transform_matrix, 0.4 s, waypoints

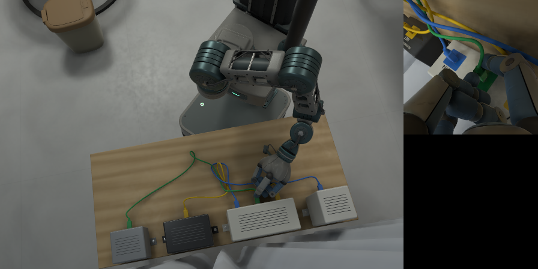R 424 348 55, 87 -3 -50, 5 100 3, 0, tips 0 22 127, 31 0 163, 0 -18 95, 4 0 148. Base. Camera 632 345 1211, -23 -23 -95, -59 81 -5
matrix: -0.495 0.047 0.868 0.424 0.047 0.999 -0.028 0.348 -0.868 0.027 -0.496 0.055; gripper: 0.000; thumb: 0.000 0.022 0.127; index: 0.031 0.000 0.163; middle: 0.000 -0.018 0.095; ring: 0.004 0.000 0.148
base: 0.000 0.000 0.000

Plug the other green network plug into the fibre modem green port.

matrix: -0.501 0.050 0.864 0.418 0.050 0.998 -0.029 0.336 -0.864 0.029 -0.502 0.053; thumb: 0.000 0.028 0.121; index: 0.030 0.000 0.162; middle: 0.000 -0.023 0.095; ring: 0.007 0.000 0.145
